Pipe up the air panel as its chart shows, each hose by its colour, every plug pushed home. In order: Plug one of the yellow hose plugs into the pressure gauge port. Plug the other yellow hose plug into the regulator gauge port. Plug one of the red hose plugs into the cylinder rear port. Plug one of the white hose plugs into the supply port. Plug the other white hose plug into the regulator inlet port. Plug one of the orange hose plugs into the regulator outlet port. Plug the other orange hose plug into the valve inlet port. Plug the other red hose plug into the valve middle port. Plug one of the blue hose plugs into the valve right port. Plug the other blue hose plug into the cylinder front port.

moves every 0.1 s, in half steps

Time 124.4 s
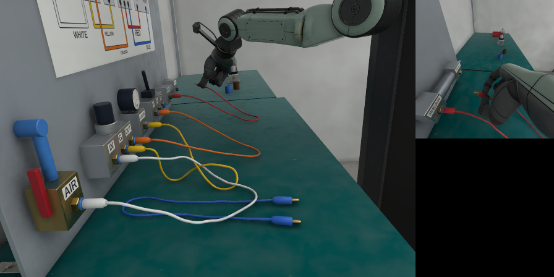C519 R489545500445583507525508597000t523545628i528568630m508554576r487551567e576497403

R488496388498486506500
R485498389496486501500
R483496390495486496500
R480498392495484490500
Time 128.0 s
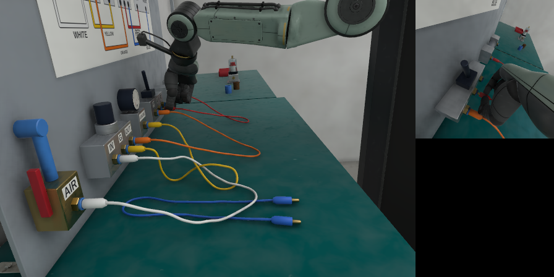C519 R467551454472595490506512599000t522545628i524568630m508554576r487552567e566495398

R482498499500502500500
R478498497
R475498499500502500500
R475498499
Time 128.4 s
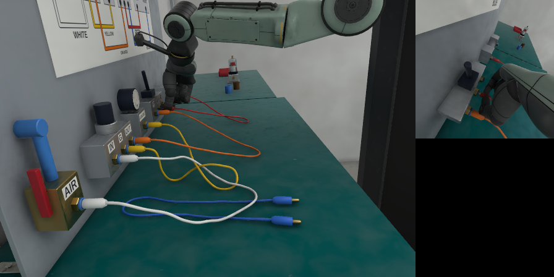C519 R466551454472595490509513599000t520545628i524568631m508554576r487552567e564495399

R475498499t504519489i504481488
hold
hold
Rt505518490
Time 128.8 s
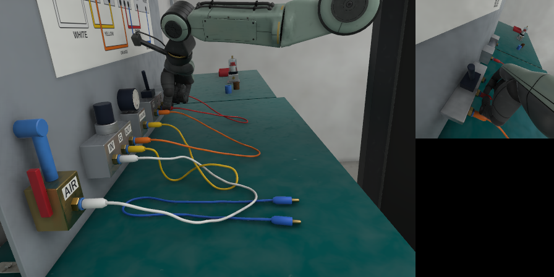C519 R465551454472595491509512599000t520546627i525568631m508554576r487552567e563494399

R489500501t503509496i502491495
R496500501t501500500i500499500
Rt500499500i500501500
Rt500499500
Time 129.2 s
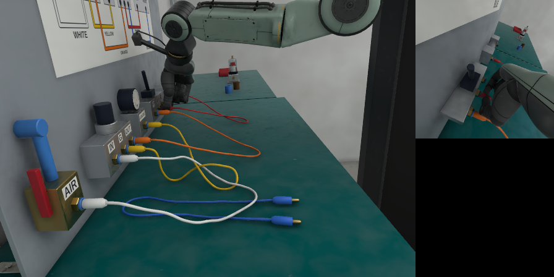C519 R465550454471595491509512599000t519545628i525569631m508554576r487552567e563495399

R496496499t500499500i500501500
R502488499t500498500i499501500
R518468497500498500500t501494500i499505499m500500501r500499501
R534454489499492502500t501499500i499502499m500499504r500498504
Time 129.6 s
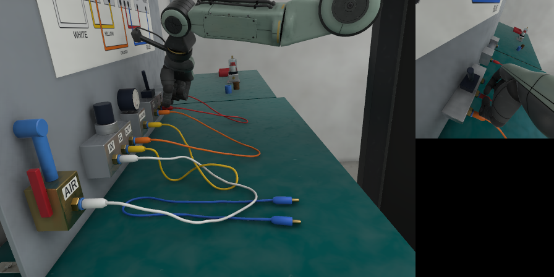C519 R466547454472595490508512599002t520542627i524572631m508554576r487552567e565495398

R543462469501474511500t502496501i500504500m500499507r500498506
R548478452500456521500t501495501i499505500m500500507r500499506
R544490442497448524500t501494501m500500507r500499507
R537502440496446522500m500499506r500499506
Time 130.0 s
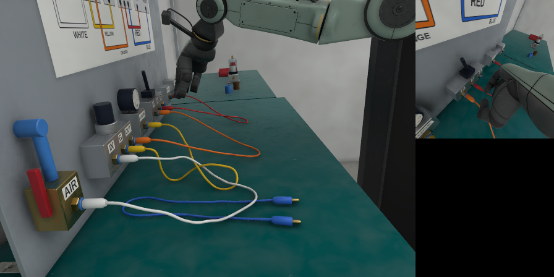C519 R475541444464591481478512597010t521537628i523578630m508553584r487550574e584498391

R530508442494446519500t501498500m500499505r500498505
R526508447490448518500r500499503
R524508449491450516500
R524508447492448512500
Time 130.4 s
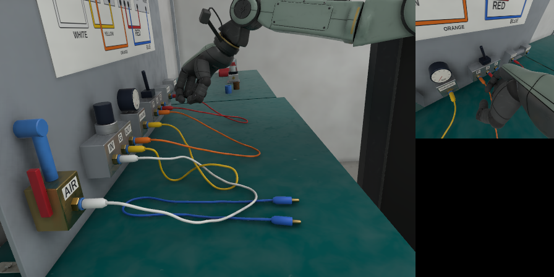C519 R481542431465585462440511579012t522535628i523579630m508552589r487548579e595498385

R526508443491446510500m500500501
R526506441493442508500
R526508435497436503500
R526508428500432500500
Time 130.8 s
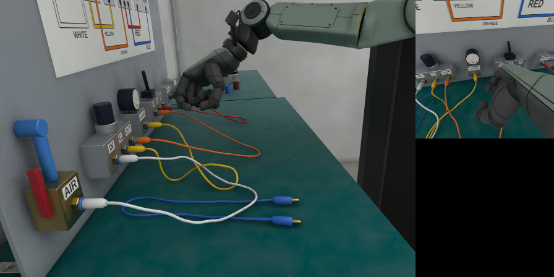C519 R488544417482582446411510545012t522535628i523579630m508552590r487548580e595498384

R527508425504430499500
R529506423506428500500
R530506421511428499500
R528506421514428502500
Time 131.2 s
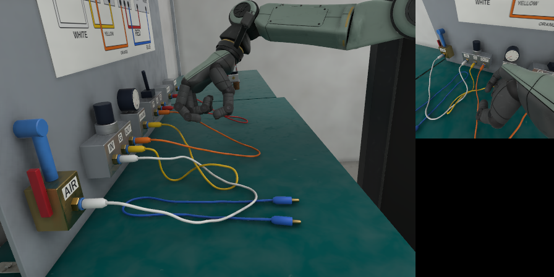C519 R496546400511586450401509494012t522535628i523579630m508552590r487548580e592498387

R529508419513428504500
R531508419511430503500
R532506420507430504500
R532506420503430505500
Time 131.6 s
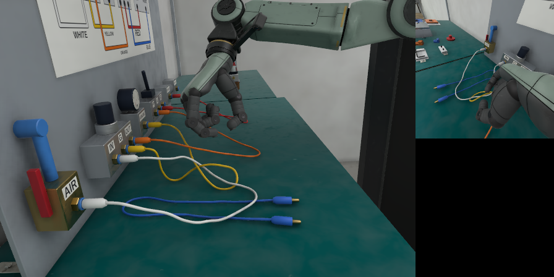C519 R504547383530591471418509444012t522535628i523579630m508552590r487548580e589498389

R532508420499430502500
R532512420498430501500
R532522422498432499500
R530534430496440499500
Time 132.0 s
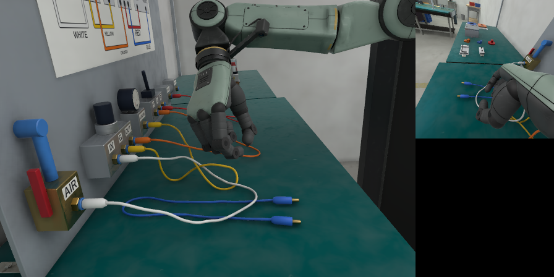C519 R511551366539592490458508410012t522535628i523579630m508552590r487548580e583498390

R518548453496462499500
R509552478498482499500
R504532493
hold
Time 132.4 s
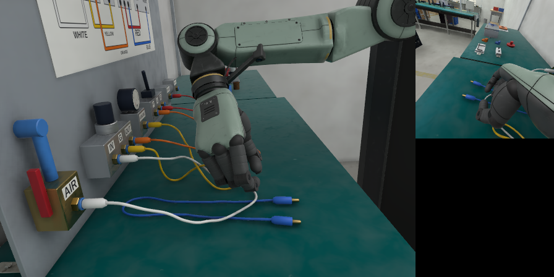C519 R514560360541591497476508403012t522535628i523579630m508552590r487548580e579498389

hold
hold
R521516492498494499500
R543534484498488499500
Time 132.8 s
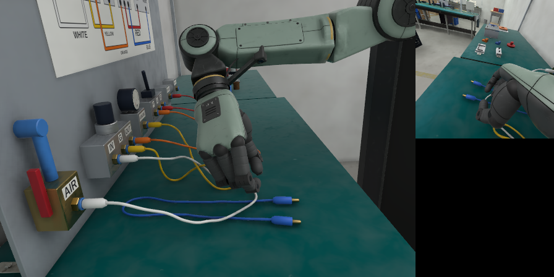C519 R516561359541591497477507403012t522535628i523579630m508552590r487548580e580498389

R544540484500488500500
R535536488500492500500t500501500i500498500
R521530492i500499500
R509522498500498500500t501505498i501495498m500500498r500500499
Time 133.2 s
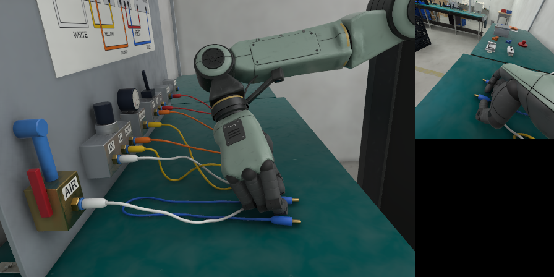C519 R524569356541591500484507402011t522535628i523578630m508552590r487548580e584498389

R502512501t500501500i500499500m499500500r500500501
Rt500501500i500498500r500500501
Rt501506498i501493498m500500498r500500498
Rt501510496i502490497m500500496r500500496
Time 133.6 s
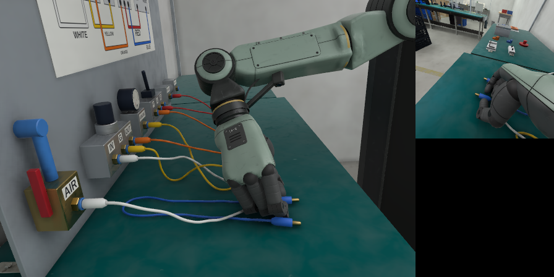C519 R524570356541591499485506401007t523538628i524575629m508552589r487548580e584498389

Rt502515493i503486494
Rt501513495i502488495m500500496r500500496
Rt501509497i501492497m500500496r500500497
Rt500505499i500495499r500500497
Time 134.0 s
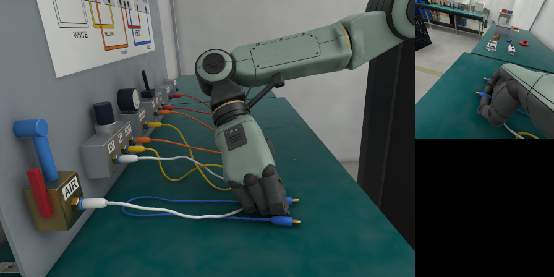C519 R524571357541591500484507401000t523544626i525569628m508552583r487549574e584498389

Rt501506498i501493498m500500496r500501497
Rt501508497i501491497m500500496r500501497
Rt501510496i502489496r500501497
Rt501513495i502488494m500501497r500501497
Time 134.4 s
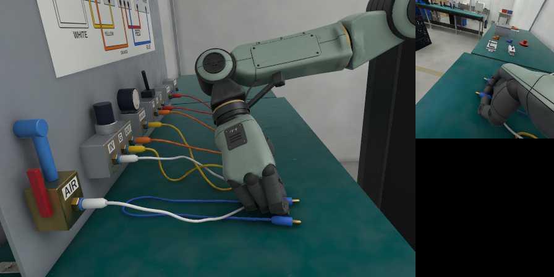C519 R524571356541591500484507401000t523544627i525568629m508552579r487550571e584498389

R508496509500506500500t502516493i503485492r500501497
R527486523500518500500t502516492m500501498
R534478539500530500500t502515493i503485492m500501498r500501498
R529476555500542500500t502512494i503487493r500502499
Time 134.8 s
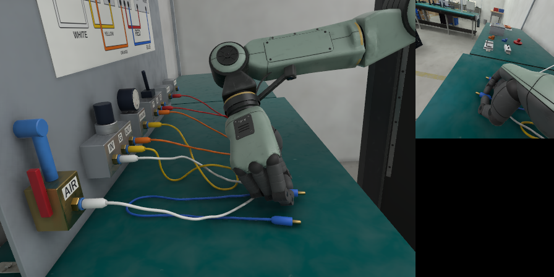C519 R528568361541591494472506404000t522545627i524569630m508554576r487551568e593498389

R520478565500550500500t502514493i503486492
R506486569502552501500t502515492i503484491
R498492570502552499500t502516491i501483490
R495492572502552499500
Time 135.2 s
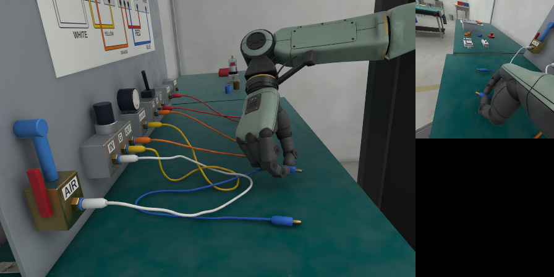C519 R530564376535591478436506423000t522545628i524568631m508554575r487552567e604497383

R495492574502554499500r500499500
R497494574502556499500
R498494577504562499500
R500494577504564499500
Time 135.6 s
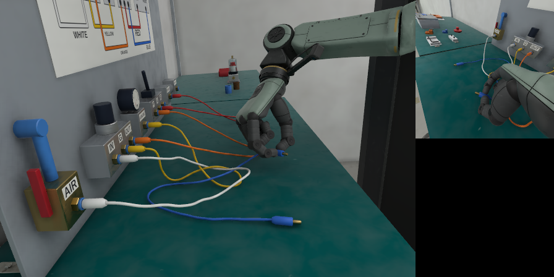C519 R529562392522591465409506459000t523545628i527568631m508554575r487552567e607496374

R500494575504564499500
R501496573504566499500
R502496570504566499500
R503496568504566499500
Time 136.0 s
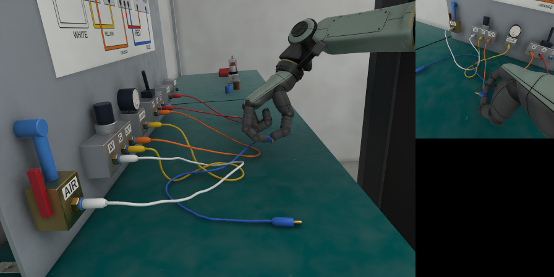C519 R528561408503592460401507508000t523545628i527568631m508554575r487551567e607494364

R503496568502566499500
R505496566502566499500
R505496568502566499500
R506498569502566501500
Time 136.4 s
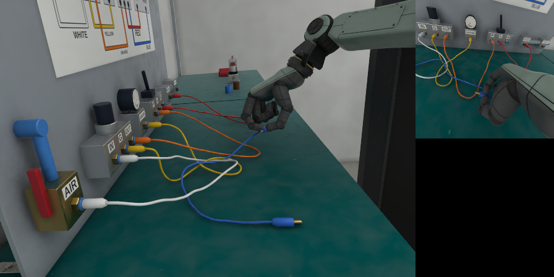C519 R528561423484592463417508555000t523545628i527568631m508554575r487551567e607492357

R510496572502566501500
R513496569502564501500
R512498564502560501500
R511498562502556501500
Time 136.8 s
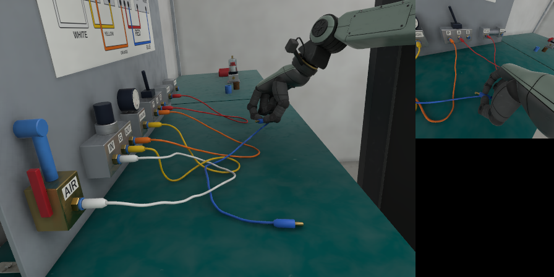C519 R530560438468591475452508588000t523545628i527568631m508554575r487551567e608491355

R511496560501552502500
R512496558501548502500
R512498558501548502500
R512498564501550502500
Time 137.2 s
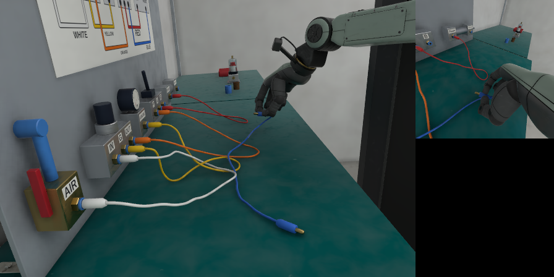C519 R533559452458590488488508599000t523545628i527568631m508554575r487551567e609491357

R515498569501552502500
R516496580503554503500
R518496593503558503500
R517496603503558505500
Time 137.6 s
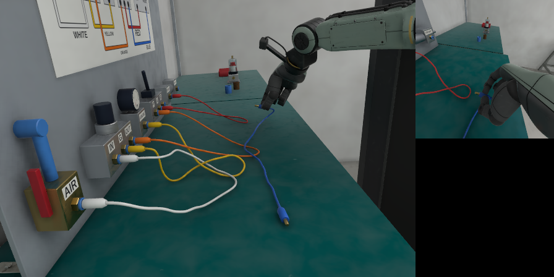C519 R536559470454589507529508595000t523545628i527568631m508554575r487551567e605494366

R519496610505556506500
R520496615507554504500
R520494615507554504500
R518494614507552504500
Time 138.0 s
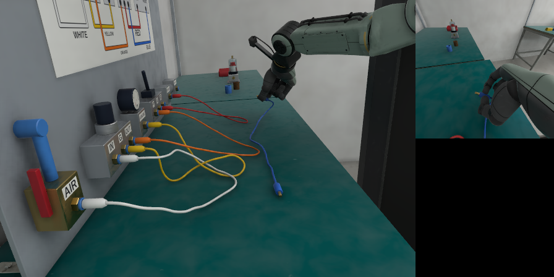C519 R541558496457586528565507576000t523545628i527568631m508554575r487551567e594498381

R517494610505548504500
R516494601505544504500
R513496581506536502500
R509496555504524499500
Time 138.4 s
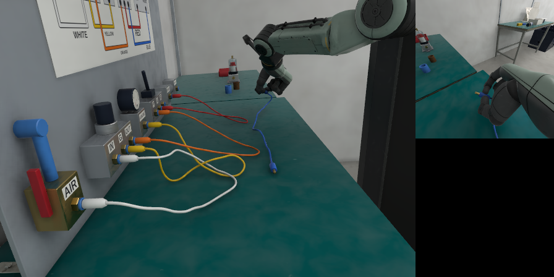C519 R545557518466583544585508552000t523545628i527568631m508554575r487551567e583498400

R503496526502512499500
Rt503516491i501484490
Rt502512494i500488493r500501500
Rt502507497i500492496m500500499r500501499
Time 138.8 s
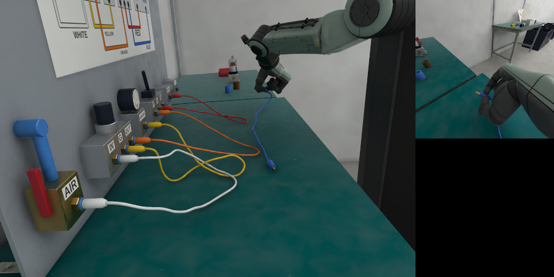C519 R545557521468583547588507547000t522545628i524568631m508554575r487552567e581497403

Ri502493496
Rt501507496m501500500
Ri501493496r500500501
hold
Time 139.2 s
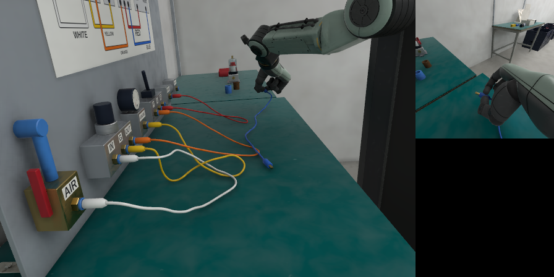C519 R545557521469583547588507548000t523545628i525568631m509554575r487552566e581497403

hold
hold
hold
hold
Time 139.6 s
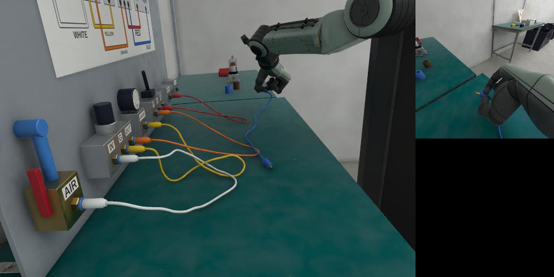C519 R545557521469583547588507548000t523545628i525568631m509554575r487552567e581497403

hold
hold
hold
hold
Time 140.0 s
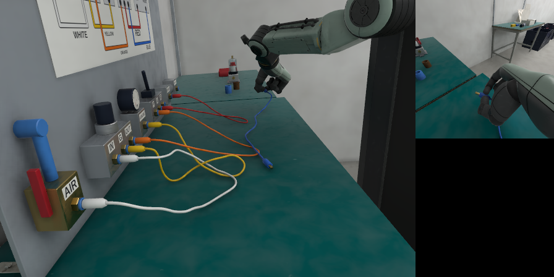C519 R545557521469583547588507548000t523545628i525568631m509554575r487552567e581497403

R484496485498492499500
R466492469496482499500
R448488451498474499500
R433484438498466501500t501508496i501492495m499500501r500499500
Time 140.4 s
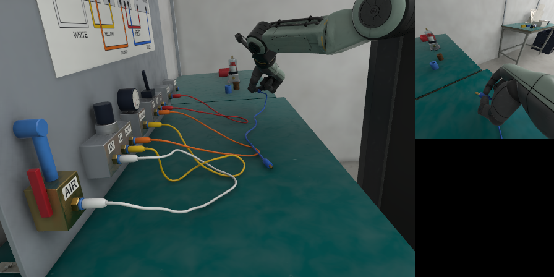C519 R536555512462584540579507560000t523545628i525568631m509554575r487552567e583498399

R427484430499462504500
R423484429501462504500t501510495i501490495
R422484426500460506500t501512494i502488494
R420482426500460506500t502514492i503487492
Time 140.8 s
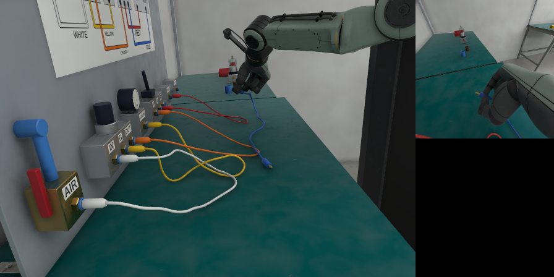C519 R518551496450583527558509581000t522545628i524568631m508554576r487552567e588498390

R419482428500460506500t502515492i503485491
R421484428499460504500t502517490i503484489
R419482428496460501500
R417482429495458496500t502518490i501483489
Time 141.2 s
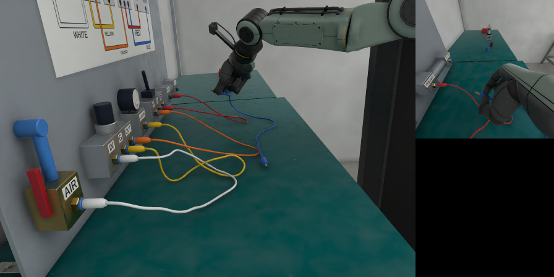C519 R500547479445583510532510594000t522545628i525568631m508554576r487552567e591498387

R412486432493458489500
R408490439492462485500
R405504455494470479500
R411518471495478475500
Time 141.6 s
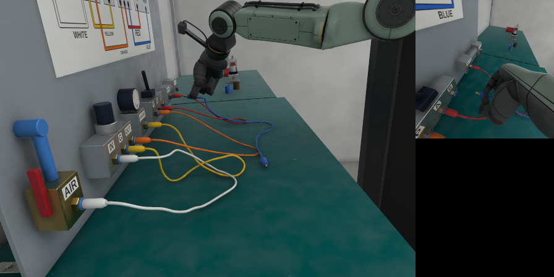C519 R480547466456590494509511599000t522545628i525568631m508554576r487552567e582498393

R429522487496486480500
R450520500498494487500
R477510501498498493500
R496500501499500498500
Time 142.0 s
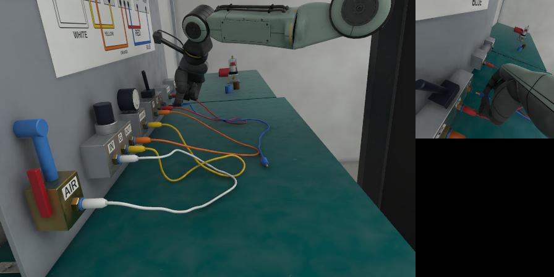C519 R471551465465593490505512599000t522545628i525568631m508554576r487552567e570496399

R502498501t503516491i503484490
Rt502512494i502488493m500500499r500501499
Rt501508496i501491495
hold
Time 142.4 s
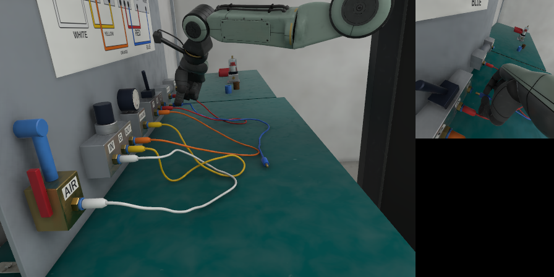C519 R472551465465593490506512599000t522545628i524568631m508554575r487552567e570496399

hold
R496500501r500499501
R489500503
R489500503
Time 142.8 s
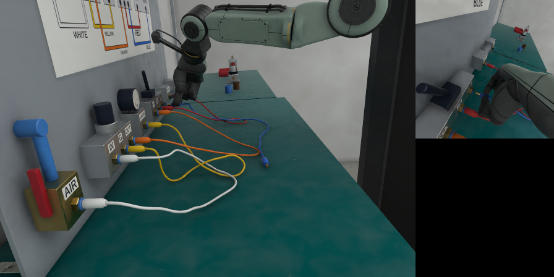C519 R470551465465593490506512599000t522545628i524568631m508554575r487552567e569496400

R491500502
R492498500
R492498500
R494500500
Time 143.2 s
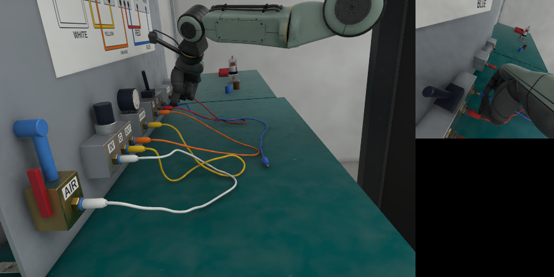C519 R469551466465593490506512599000t521545628i524568631m508554575r487552567e567495400

R494500500
R494500500t501510495i502490494m500500501
Rt502512494i503488493
Rt502514493i503486492
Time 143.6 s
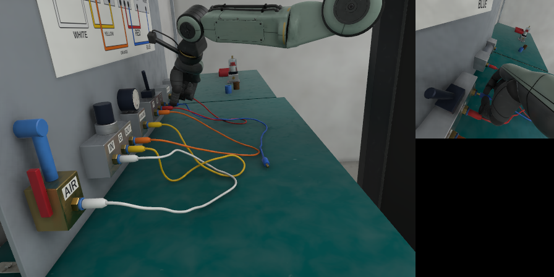C519 R468551466465593490506512599000t521545628i526568631m508554576r487552567e567495401

Rt503515492i503485491
Rt503516491i502483489
Rt504519489i503481488
R496502499500506500500t504520489i505480487
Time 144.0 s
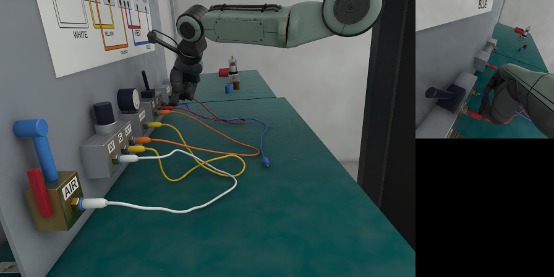C519 R468551465465593491506512599000t521545628i524568631m508554576r487552567e567495401

R497502497500512500500
R492500498
R488500498500504500500
R484500499500504500500
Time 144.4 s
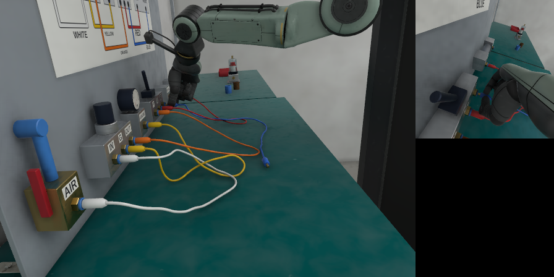C519 R467551465465593493512512598000t521546628i524568631m508554576r487552567e565495401

R482500499
R479498500500502500500
R477498499
R477500499
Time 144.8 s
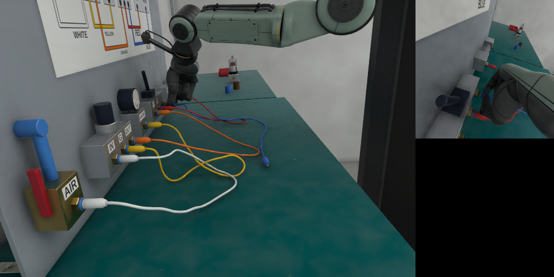C519 R466550465465593493514512598000t519546628i524569631m508554576r487552567e563494401

R477500499
R484500499
hold
hold
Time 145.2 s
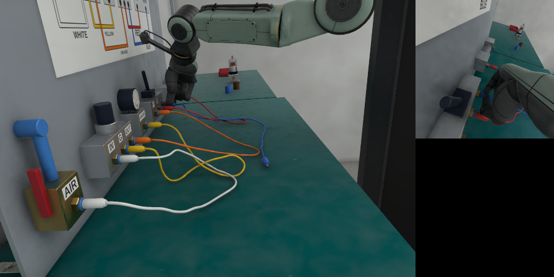C519 R465551465465593493514512598000t519546628i524569631m508554576r487552567e562494402

R490500499t504511494i503488493
R496500501t500501500i500499500
Rt500499500i500501500
hold
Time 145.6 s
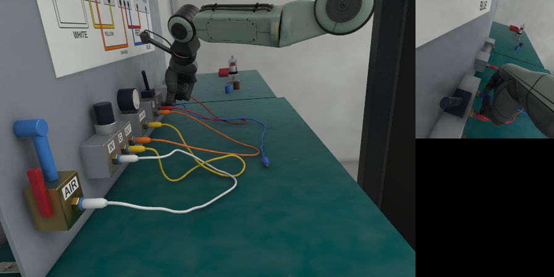C519 R465550465464593493513512598000t518545628i524570632m508554576r487552567e563494401

R496496499t500499500
R502488499t501498500i500501500
R518470497500498500500t500495500i499504500
R536458492501494502500t501498500i500502499m500499503r500499503
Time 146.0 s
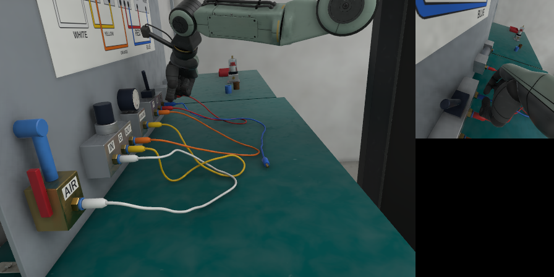C519 R467546465464593493512512599003t519542628i524573632m508554576r487551567e564495401

R549466477501482511500t502496500i500503499m500499506r500498506
R557482463500470521500t503494501i500505499m500500507r500499506
R558492459501464525500t502493501m500500507r500499507
R552500459499462523500t501495501m500500507r500499506
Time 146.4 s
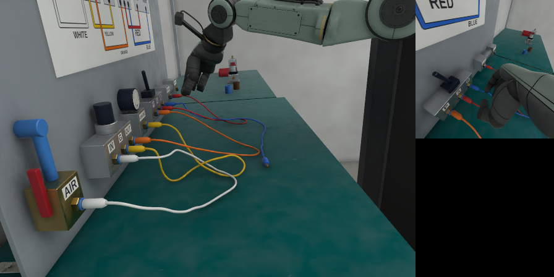C519 R479541457454587484487512599011t521536629i524578631m508553584r487550575e583498392

R546508459496460520500t501498500m500499506r500499505
R542512458497460518500r500499503
R541510460498462514500
R541510460497462510500m500500501
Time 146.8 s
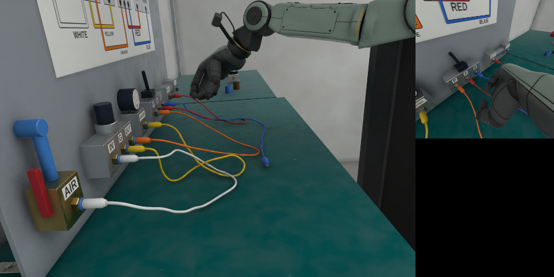C519 R488543447452581468457510590012t522535629i524578631m508552589r487548579e596498383

R541510460495460509500
R542512456496454505500
R544512451499450502500
R550512444502446501500
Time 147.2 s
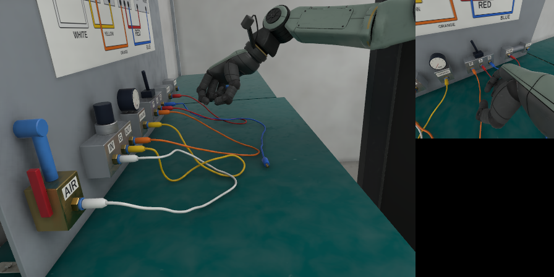C519 R498546436464580452428509569012t522535629i524578631m508552590r487548579e598497378

R556514438502438499500
R558514432505434497500
R559516430504432499500
R559522430501432498500
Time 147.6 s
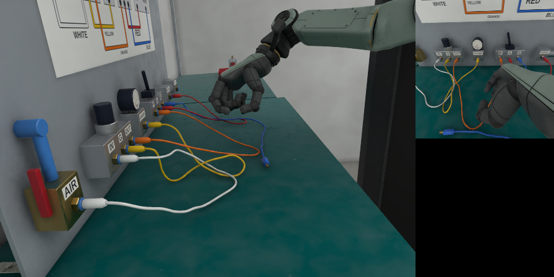C519 R513549420490582444404506526012t522535629i524578631m508552590r487548579e597497377

R558530434499434498500
R548542444498444499500
R529554465498466499500
R515552484499484498500
